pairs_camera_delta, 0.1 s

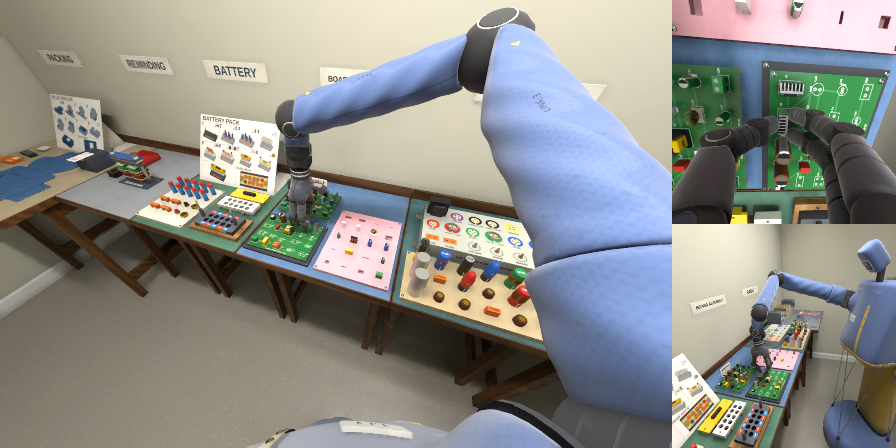R -115 -17 823, -2 76 65, -34 61 -72, 9, tips 0 -17 176, 15 14 178, -15 14 178. Base. Head -7 43. Camera 1424, 0 -73 -69

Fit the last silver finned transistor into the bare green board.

position x=+0 y=+1 z=+1 rotation rx=+0.1 ry=+0.0 rz=+0.0 grip=-9 thumb thumb_x=+0 thumb_y=+2 thumb_z=+0 index index_x=+0 index_y=-2 index_z=-1 middle middle_x=+0 middle_y=-2 middle_z=-1 | base forward=+0 left=+0 turn_left=+0.0 | head pan=+0.1 tilt=+0.0
